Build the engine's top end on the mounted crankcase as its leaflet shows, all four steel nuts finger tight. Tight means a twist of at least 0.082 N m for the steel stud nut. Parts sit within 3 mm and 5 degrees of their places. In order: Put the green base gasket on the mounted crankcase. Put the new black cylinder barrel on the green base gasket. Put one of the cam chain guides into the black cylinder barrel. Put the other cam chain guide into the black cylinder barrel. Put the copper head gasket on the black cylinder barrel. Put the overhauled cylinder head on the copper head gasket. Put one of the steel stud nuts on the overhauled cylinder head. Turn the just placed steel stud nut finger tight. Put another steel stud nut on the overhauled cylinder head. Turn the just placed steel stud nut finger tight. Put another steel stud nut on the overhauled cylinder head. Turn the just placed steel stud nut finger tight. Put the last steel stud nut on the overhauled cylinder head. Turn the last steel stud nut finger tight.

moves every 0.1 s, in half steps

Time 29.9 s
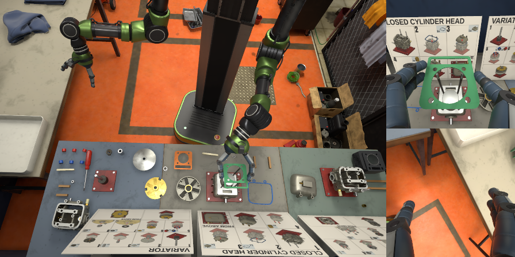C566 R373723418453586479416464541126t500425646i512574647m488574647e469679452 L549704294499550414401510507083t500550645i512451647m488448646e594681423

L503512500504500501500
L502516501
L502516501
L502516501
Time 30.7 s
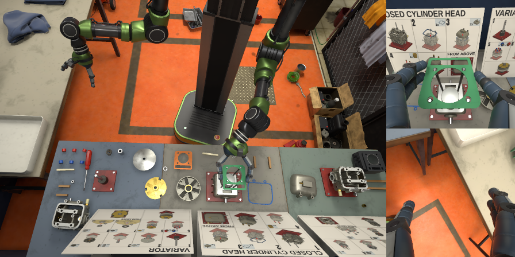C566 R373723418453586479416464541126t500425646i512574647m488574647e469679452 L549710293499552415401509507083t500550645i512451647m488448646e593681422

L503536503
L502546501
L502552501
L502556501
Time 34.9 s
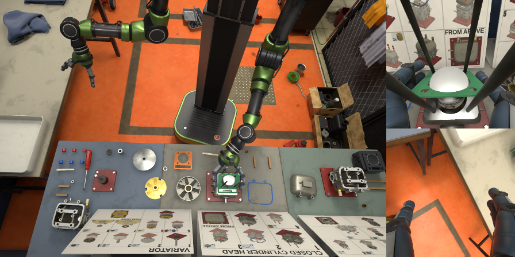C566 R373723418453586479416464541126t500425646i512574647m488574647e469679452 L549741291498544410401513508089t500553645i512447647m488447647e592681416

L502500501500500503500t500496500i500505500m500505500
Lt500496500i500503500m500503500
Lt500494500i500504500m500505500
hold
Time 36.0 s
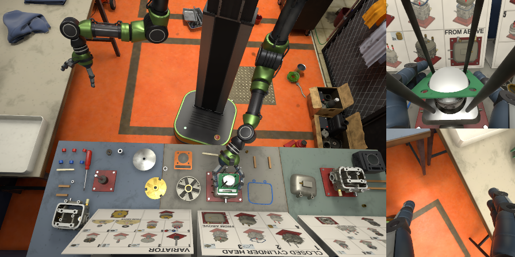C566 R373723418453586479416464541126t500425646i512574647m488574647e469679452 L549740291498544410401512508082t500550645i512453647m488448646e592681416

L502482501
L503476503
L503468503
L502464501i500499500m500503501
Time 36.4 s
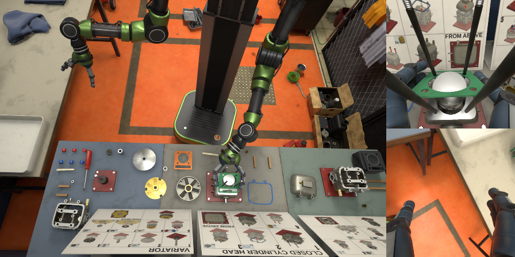C566 R373723418453586479416464541126t500425646i512574647m488574647e469679452 L549736291498544410401512508083t500550645i512452647m488449646e592681418

L502460501t500498501
L502460501
L502460501
L502460501t500496500i500502500m500506500
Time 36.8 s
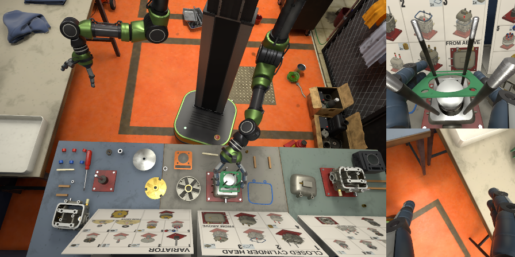C566 R373723418453586479416464541126t500425646i512574647m488574647e469679452 L549730291498544410401512508083t500550646i512451647m488448647e593681419

L502460501t500493500i500504500m500508500
L502460501
L502458501t500494500i500502500m500507500
L502458501t500496500i500499500m500506500
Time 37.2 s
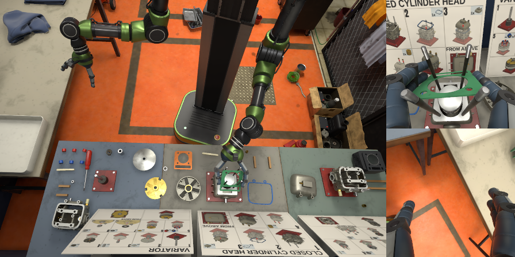C566 R373723418453586479416464541126t500425646i512574647m488574647e469679452 L549723291498544410401512508077t500548645i512455647m488453647e593681421

L503462503t500498500m500502500
L504468501t500501500
L504474501t500504500i500497500m500497500
L502500501
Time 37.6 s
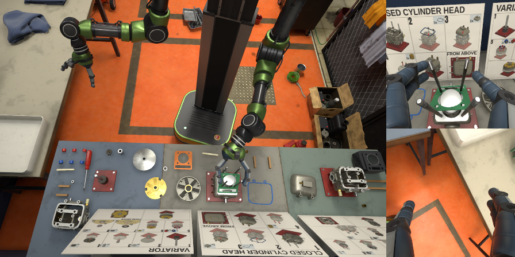C566 R373723418453586479416464541126t500425646i512574647m488574647e469679452 L549717291498544410401512508078t500548646i512453647m488453647e593681422

Lm500498500
hold
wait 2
Lt500502500i500498500m500498500
Lt500508500i500493500m500492500
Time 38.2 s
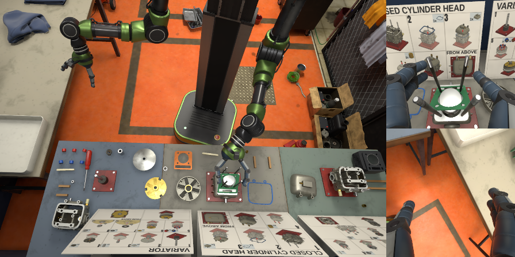C566 R373723418453586479416464541126t500425646i512574647m488574647e469679452 L549719291498544410401512508083t500550646i512450647m488451647e593681422

Li500493500
hold
hold
L503508505
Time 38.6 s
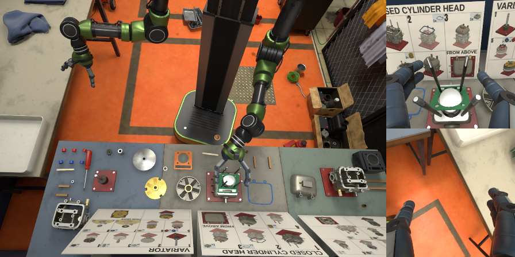C566 R373723418453586479416464541126t500425646i512574647m488574647e469679452 L549719291498544410401512508095t500557646i512445647m488444647e593681422

L505520509500498503500
L505534512
L504542514500496503500
L504548511
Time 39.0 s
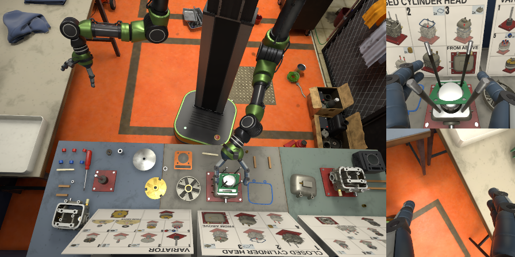C566 R373723418453586479416464541126t500425646i512574647m488574647e469679452 L550725293499544410401510507096t500557646i512444647m488444647e594681423

L502552507
L503554503
L502556501
L503554503
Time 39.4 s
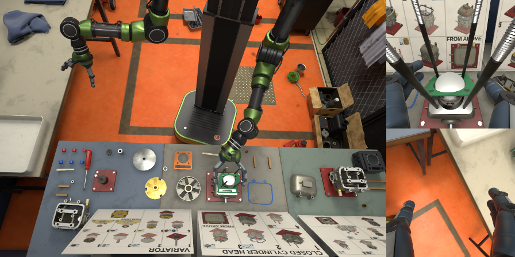C566 R373723418453586479416464541126t500425646i512574647m488574647e469679452 L550735294499544410401510506096t500557646i512444647m488444647e593681421

L503548503
L502534501
hold
hold
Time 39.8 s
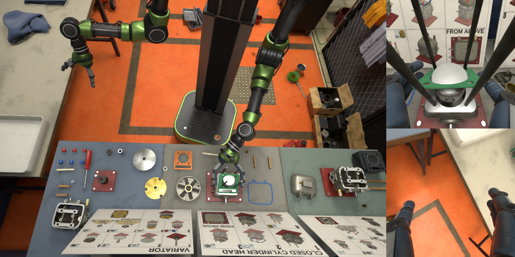C566 R373723418453586479416464541126t500425646i512574647m488574647e469679452 L550740294499544410401510506096t500557646i512444647m488444647e592681419

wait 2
Lt500495500i500505500m500505500
hold
Lt500495500i500505500
Lt500495500i500505500m500505500
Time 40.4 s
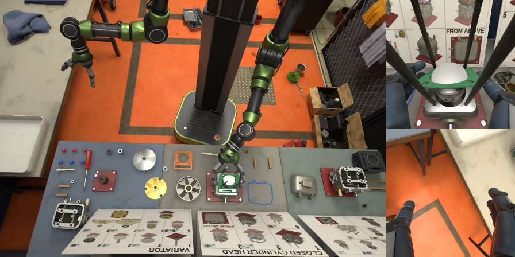C566 R373723418453586479416464541126t500425646i512574647m488574647e469679452 L550740294499544410401510506088t500553646i512448647m488448647e592681418

Lt500499500i500501500m500501500
Lt500496500i500503500m500503500
Lt500495500i500503500m500504500
hold
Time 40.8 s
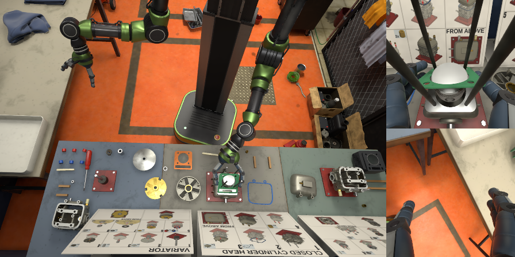C566 R373723418453586479416464541126t500425646i512574647m488574647e469679452 L550740294499544410401510506080t500549646i512452647m488450647e592681418

Lt500494500i500505500m500507500
hold
L502498501499500502500t500496500
hold
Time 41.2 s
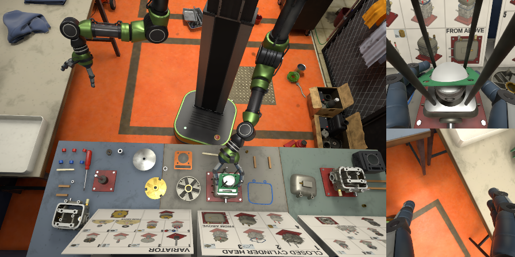C566 R373723418453586479416464541126t500425646i512574647m488574647e469679452 L550741294499544410401510506074t500546645i512456647m488452646e592681419

Lt500498500
Lt500501500i500498500m500503500
L503496500
L503492500t500499500i500499500m500504500
L502486501i500501500
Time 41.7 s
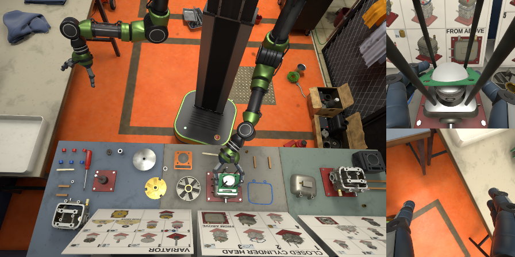C566 R373723418453586479416464541126t500425646i512574647m488574647e469679452 L550740294499544410401510506076t500547645i512455647m488452646e592681419

L502480501i500501500m500503500
L500474500
L501468498
L500466500t500498500
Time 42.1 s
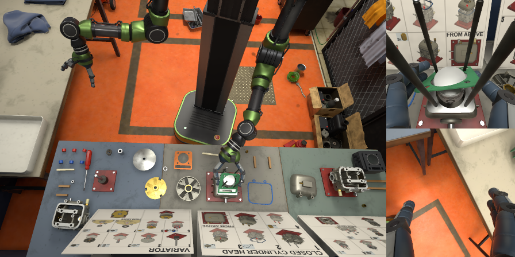C566 R373723418453586479416464541126t500425646i512574647m488574647e469679452 L550737294499544410401510506075t500546645i512456647m488452646e593681420

L502472501
L503470500
L503472503t500501500i500498500m500499500
L503472503i500497500
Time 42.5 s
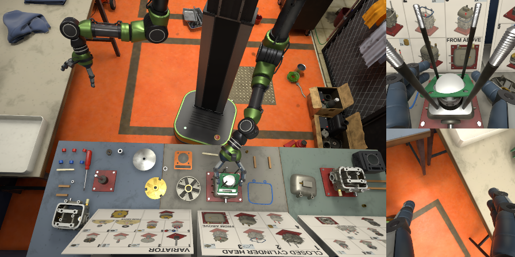C566 R373723418453586479416464541126t500425646i512574647m488574647e469679452 L550732294499544410401510506074t500546645i512456647m488455646e593681421

L502502501
hold
hold
hold
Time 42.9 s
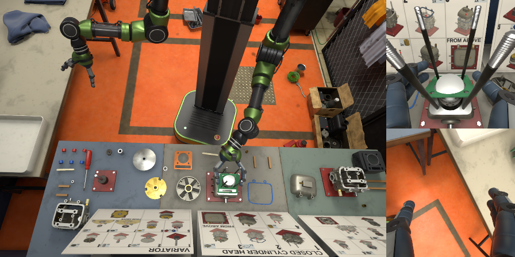C566 R373723418453586479416464541126t500425646i512574647m488574647e469679452 L550732294499544410401510506077t500548645i512453647m488453646e593681421

hold
Lt500503500i500497500m500497500
Lt500509500i500491500m500491500
Lm500491500
hold
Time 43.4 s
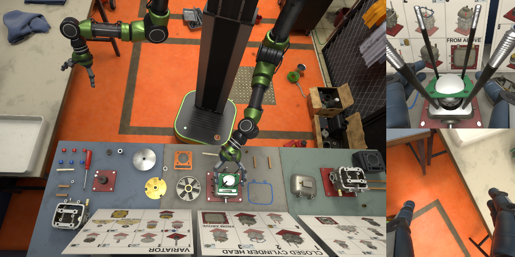C566 R373723418453586479416464541126t500425646i512574647m488574647e469679452 L550732294499544410401510506091t500555646i512447647m488447647e593681421

hold
hold
Li500499500
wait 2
L503510500
L503524497500500503500
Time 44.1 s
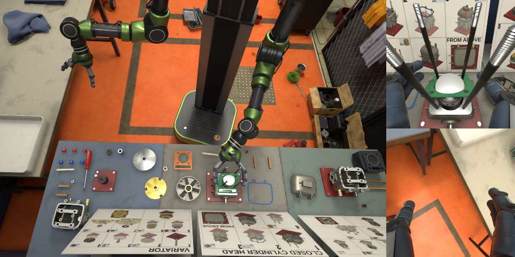C566 R373723418453586479416464541126t500425646i512574647m488574647e469679452 L550733293499544410401510506095t500557645i512444647m488444646e593681421

L504536495499500504500
L502540494499500504500
L502540494499502504500
L501538496
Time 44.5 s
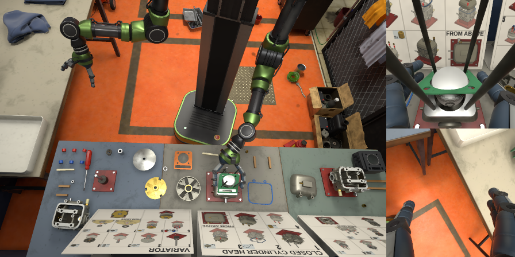C566 R373723417453586479416464541126t500425646i512574647m488574647e469679452 L550740292497543410400507507095t500557645i512444647m488444646e592681418

L503526497500500503500
hold
hold
hold
hold
